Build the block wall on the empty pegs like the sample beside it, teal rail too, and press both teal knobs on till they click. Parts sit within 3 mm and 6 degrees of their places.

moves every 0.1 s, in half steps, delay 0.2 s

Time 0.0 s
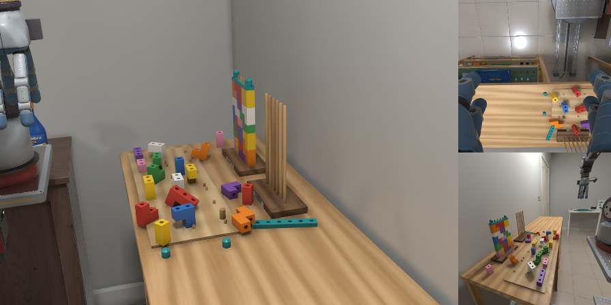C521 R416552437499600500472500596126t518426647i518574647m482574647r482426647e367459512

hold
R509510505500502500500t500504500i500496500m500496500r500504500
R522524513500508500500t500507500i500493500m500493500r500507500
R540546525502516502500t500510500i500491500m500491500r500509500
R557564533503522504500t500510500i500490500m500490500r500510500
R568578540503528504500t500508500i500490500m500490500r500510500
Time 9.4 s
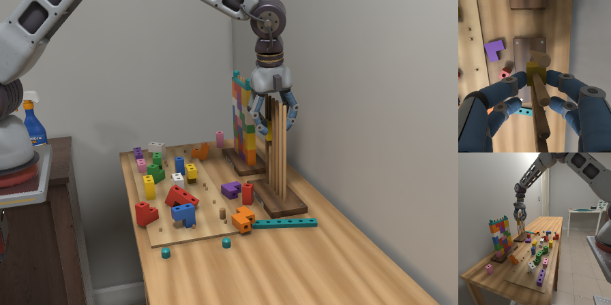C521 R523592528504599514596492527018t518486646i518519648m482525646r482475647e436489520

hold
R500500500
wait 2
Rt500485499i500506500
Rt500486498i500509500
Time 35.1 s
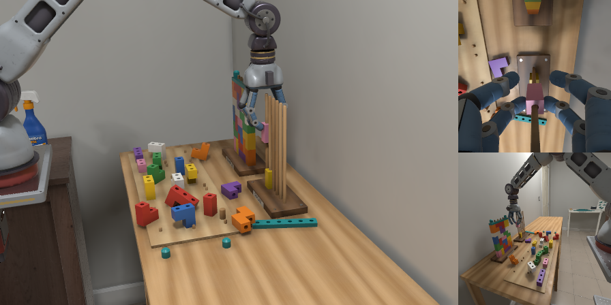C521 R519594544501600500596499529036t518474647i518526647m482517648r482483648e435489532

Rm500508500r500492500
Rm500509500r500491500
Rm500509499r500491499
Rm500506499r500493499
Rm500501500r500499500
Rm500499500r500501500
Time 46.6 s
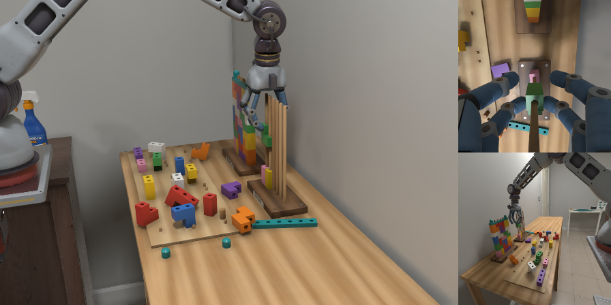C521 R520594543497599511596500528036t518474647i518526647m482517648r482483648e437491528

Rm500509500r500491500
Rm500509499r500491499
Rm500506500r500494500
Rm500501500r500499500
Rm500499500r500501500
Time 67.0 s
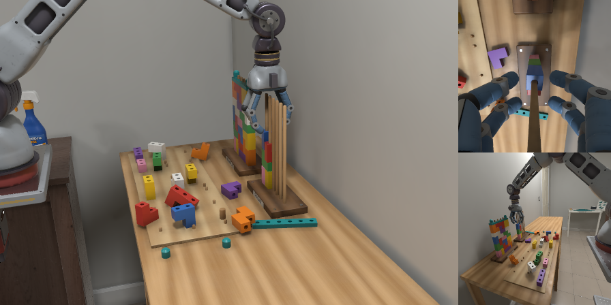C521 R521594538500600500596500528037t518474647i518526647m482525647r482475647e436490529

Rm500498499
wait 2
R500478500t500504500i500495500m500496500r500504500
R500450500t500506500i500494500r500506500
R498416500t500506500i500494500m500495501r500506500
R498398498t500506499i500494499m500495500r500506499
R494386497500494500500t500503500i500498500m500498500r500502500
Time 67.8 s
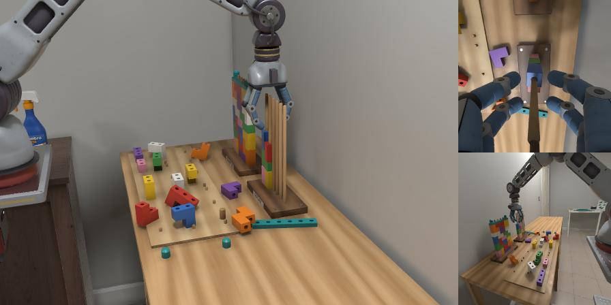C521 R521588538500600500596500528028t518478647i518522647m482521647r482479647e433487529

R489390493500482498500t500507498i500490497m500491497r500510497
R476412487501460494500t500501500i500499500m500498500r500501500
R463442479501442490500t500503499i500495499m500495499r500505499
R454482476500432488500t500499501i500502501m500502501r500497501
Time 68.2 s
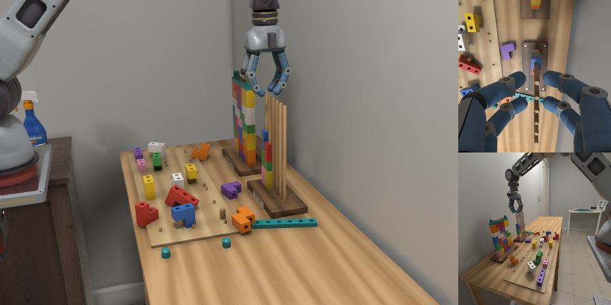C521 R519564537503600500592498540013t518485646i518514646m482514646r482487645e425481527

R457514477498430488500r500498501
R463538481496428486500
R472548484494428487500
R478552489494430485500
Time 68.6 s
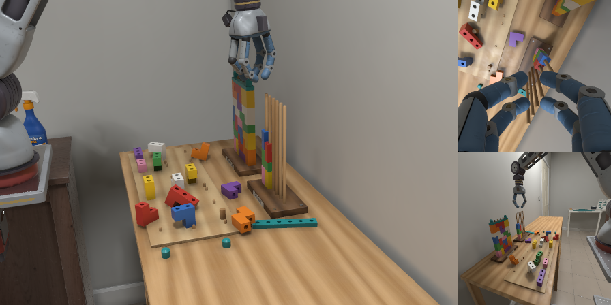C521 R511564533509600502567492573015t518484647i518515646m482516646r482485646e414473525

R485556492492430485500
R487558494492430485500
R491562493490430485500
R493570495488430483500
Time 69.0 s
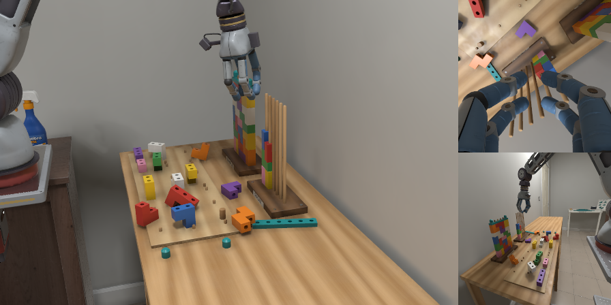C521 R507574530518598504524491597016t518484647i518516646m482516646r482484647e411471523

R496578497488434483500
R498594498491456489500
R500604498495478495500
R500592502
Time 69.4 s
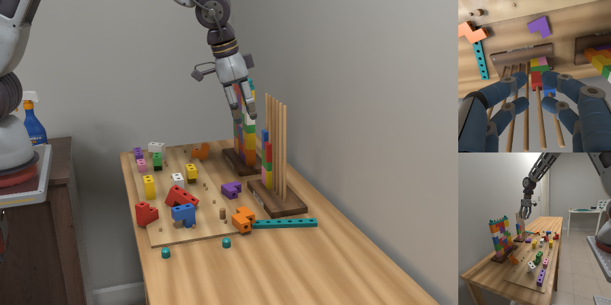C521 R506591529526596507475499597016t518484647i518516646m482516646r482484647e415473523

R500566500
R500532500
R500512500
hold
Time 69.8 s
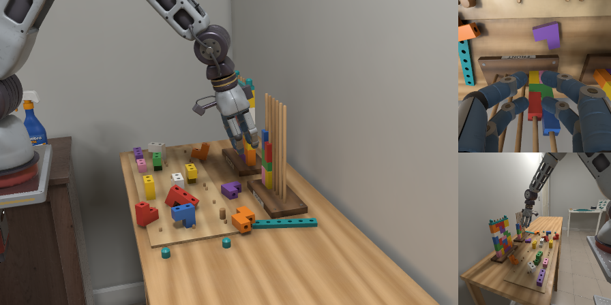C521 R506605530526596508472500596016t518484647i518516646m482516646r482484647e423478523

hold
R500500500
R504502501t500504500i500497500m500497500r500504500
R511504505t500505500i500495500m500495500r500505500
R517504508t500505500r500505500
R519504510t500505500i500495500m500495500r500505500
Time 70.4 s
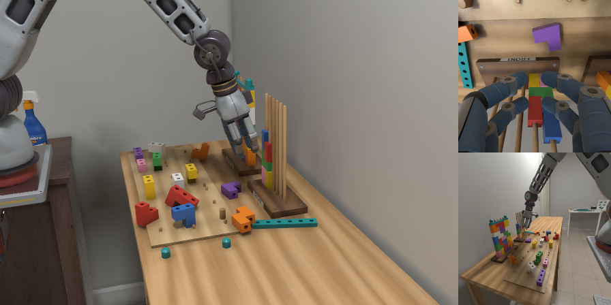C521 R507606530526596508473500596012t518486647i518515646m482515647r482486647e424479523

R519504508t500505500i500495500m500495500r500505500
R517504506t500505500i500495500m500495500r500505500
R514500502t500504500i500495500m500495500r500505500
R514498500t500504498i500495498m500495498r500506498
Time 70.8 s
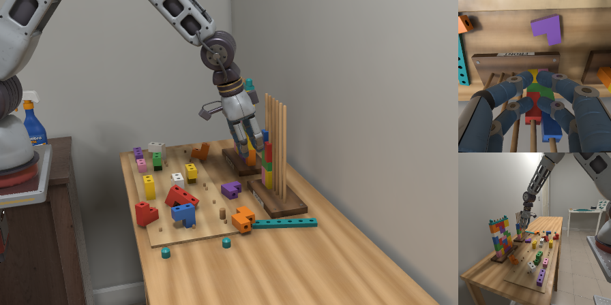C521 R511607531526596508472500596000t518493647i518509647m482509647r482492647e426481524

R510500501t500514493i500481490m500481490r500519490
R508500501t500508496i500488495m500489495r500512495
R504500501t500504499i500494498m500495498r500506498
Ri500495498r500505498
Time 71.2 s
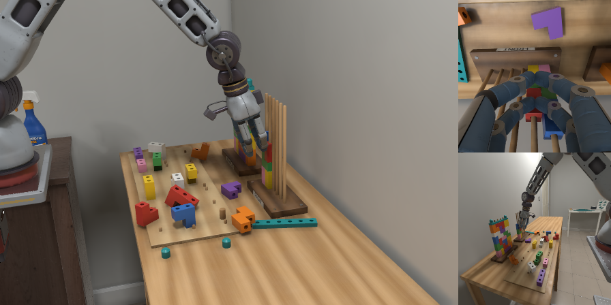C521 R513607532526596508473500596000t518495646i518506646m482506646r482495646e427482524

R500500500t500503498m500495498
R492500497m500495498
R483498494r500504498
R473492491i500495498m500496498
